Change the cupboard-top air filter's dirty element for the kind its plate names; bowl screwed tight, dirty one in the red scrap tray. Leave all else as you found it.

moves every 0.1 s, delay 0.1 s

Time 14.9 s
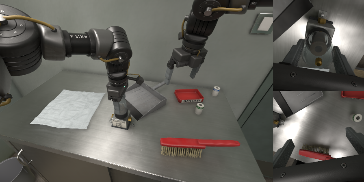C536 R543564365494599514593500538110e590492310 L483597359500600500495500400059e440513315

L499501500501441500500e499500500
L499500500500441500500e500499500
L499500500500440500500e500501501
L499500500500440500500e501500501
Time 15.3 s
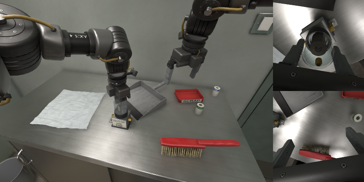C536 R543564365494599514593500538110e590492310 L483597359500600500568500426059e439513315

L499500500500441501500
L499500500500444501500
L499500500500463500500
L499500500500483501500
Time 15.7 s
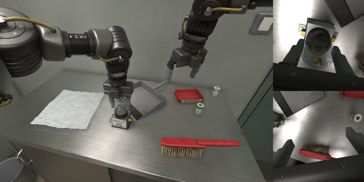C536 R543564365494599514593500538110e591492310 L483597359500600500600500493059e438515316

hold
hold
L499500500500500500510
L499500500500500500507
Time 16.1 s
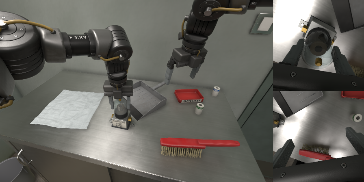C536 R543564365494599514593500538110e590492310 L483597359500600500600500500059e438516317

hold
hold
L500500500500504501500
L500500500500523501500e504492496
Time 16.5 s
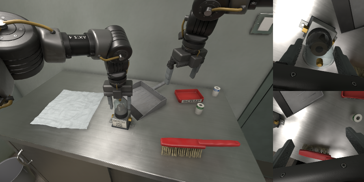C536 R543564365494599514593500538110e591492310 L482597359500600500600500499066e439516317

L500500500500545500500
L500500500500558500500
L500500500500561500500e505486494
L500500499500562500500
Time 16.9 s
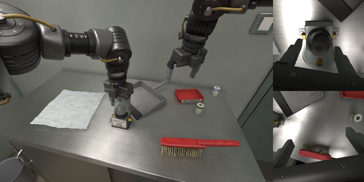C536 R543564365494599514593500538110e591492310 L483597359500600500578500437066e440511315

L500500499500561500500
L500500500500561500500
L500500500500561500500
L500500500500561500500
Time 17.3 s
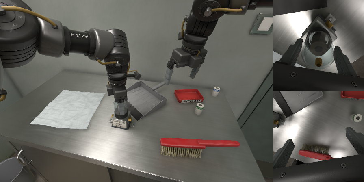C536 R543564365494599514593500538110e591492310 L482597359500600500507500400066e442507312

L500500500500562500500e502497498
L500501500500561500500e499502501
L500501500500561500500e498503501
L500501500500562500500e500500500
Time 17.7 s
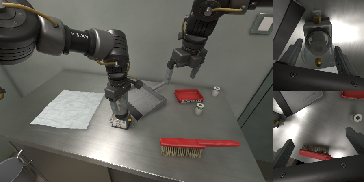C536 R543564365494599514593500538110e591492310 L482597359500600500431500427066e443506312

L500500500500561500500e500499499
L500500500500562500500e500500500
L500500499500561500500e500501500
L500501500500561500500e500500500
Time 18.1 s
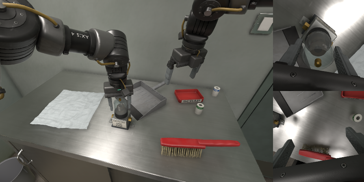C536 R543564365494599514593500538110e591492310 L482597359500600500400500501066e443506312

L500500500500561500500e500500500
L500500500500561500500e500500500
L500500499500561500500e499501500
L500501500500561500500e499499499
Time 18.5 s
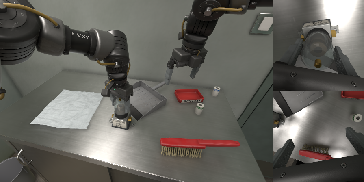C536 R543564365494599514593500538110e591492310 L483597359500600500432500573066e443506312

L500501500500562500500e500500500
L500500500500561500500e500500500
L500500500500561500500e500500500
L499500500500561500500e500499500
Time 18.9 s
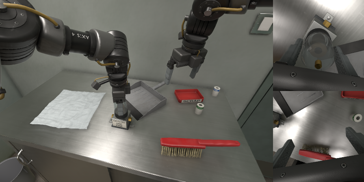C536 R543564365494599514593500538110e591492310 L483598359500600500508500600066e443506312

L500501500500561500500e501499500
L500501500500561500500
L500500500500558500500
R500500500 L500499499500539500500
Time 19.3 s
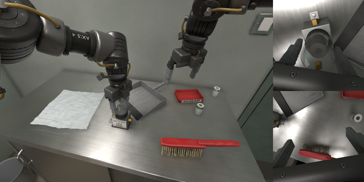C536 R543564365494599514593500538110e591492310 L483598359500600500577500563066e445504311

L500499499500517500500
hold
L500500500500500500488
hold
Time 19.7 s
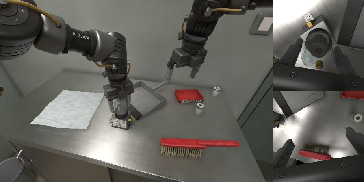C536 R543564365494599514593500538110e591492310 L482598359500600500586500551066e445503310

L500500500
hold
L499500500500496500500
L499500500500477500500
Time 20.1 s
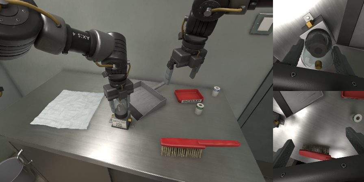C536 R543564365494599514593500538110e590492310 L483598359500600500586500552059e445503310

L499499500500455500494
L499499500500442500500
L499499500500439500500
L500499500500439500500
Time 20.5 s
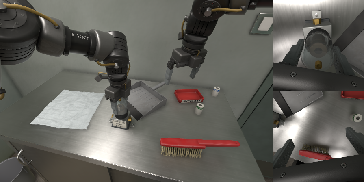C536 R543564365494599514593500538110e591492310 L483598359500600500535500594059e442507312

L500499500500439500500
L500498500500438500500
L500498500500438500500
L500498500500438500500e496510504
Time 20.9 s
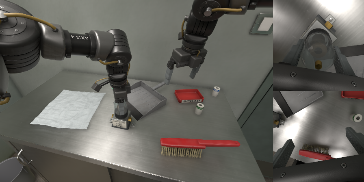C536 R543564365494599514593500538110e591492310 L483598359500600500455500589059e440512315

L499498500500439500500e498505502
L499498500500439500500e499500500
L499498501500439500500e500498499
L499497501500438500500e500498499
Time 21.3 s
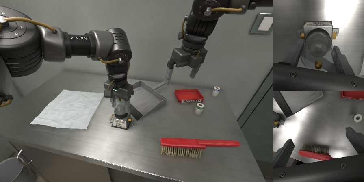C536 R543564365494599514593500538110e590492310 L482598359500600500404500528059e439514316

L499497501500438500500e500498499
L499497501500439500500e500498499
L499497501500439500500e500498499
L499497501500438500500e500498499
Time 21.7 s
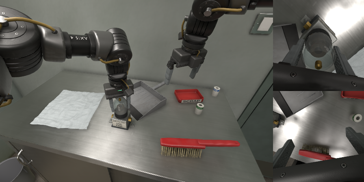C536 R543564365494599514593500538110e590492310 L483598359500600500414500449059e439514316

L499496501500438500500e500498499
L499496501500438500500e500498499
L498496501500438500500e500498499
L498496500500439500500e501496498
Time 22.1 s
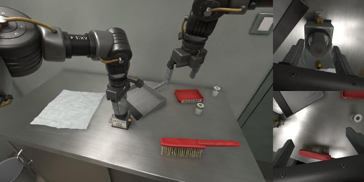C536 R543564365494599514593500538110e590492310 L483598359500600500479500402059e439514316

L498496500500438500500e500497499
L498496500500439500500e501497499
L498495500500438500500e501496499
L498495500500438500500e501498499
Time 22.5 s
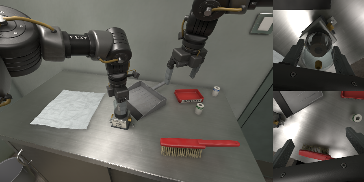C536 R543564365494599514593500538110e590492310 L483598359500600500548500412059e439513315

L498495500500438500500e501497499
L498495500500439500500e500502501
L499495500500442500500e501500500
L499495499500461500500e501498499
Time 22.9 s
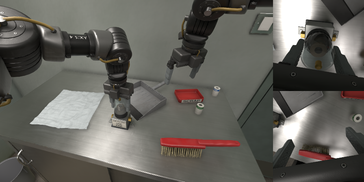C536 R543564365494599514593500538110e590492310 L483597359500600500599500484059e439514316

L499495499500482500500
hold
hold
L499495499500500500510
L499495499500500500507
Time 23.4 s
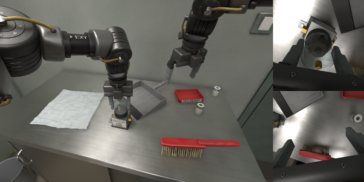C536 R543564365494599514593500538110e590492309 L483597359500600500600500500059e439514315

hold
hold
L500499499500504500500
L500501500500523500500
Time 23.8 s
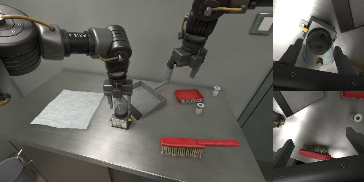C536 R543564365494599514593500538110e591492310 L483596359500600500600500499066e439513316

L500501501500545500500
L500501500500558501500
L500500499500561501500e508485493
L500500499500561500500
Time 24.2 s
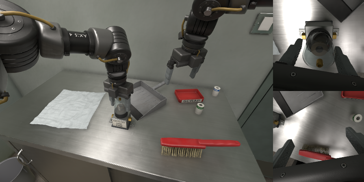C536 R543564365494599514593500538110e591492310 L483596359500600500578500437066e441509314

L500500500500562500500
L500501500500561500500
L500500500500561500500e504493496
L500500499500561500500e502497498
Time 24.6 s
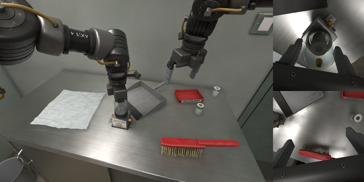C536 R543564365494599514593500538110e591492310 L482597359500600500507500400066e443505311

L500500499500562500500e500501500
L500500500500562500500e500501500
L500500500500561500500e500500500
L500500500500561500500e501499500
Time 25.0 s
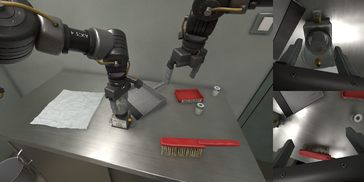C536 R543564365494599514593500538110e591492310 L482597359500600500431500427066e443505311

L500500500500561500500e500500500
L500500500500561500500e500501500
L500501500500562500500e500500500
L500501500500561500500e500499499
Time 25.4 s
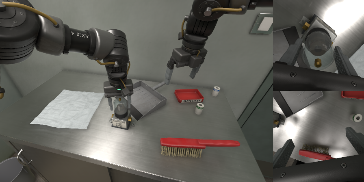C536 R543564365494599514593500538110e590492310 L483597359500600500400500500066e443505311

L500500500500562500500e499500500
L500500499500561500500e498502501
L500500500500562500500e498502501
L499501500500561500500e500500500
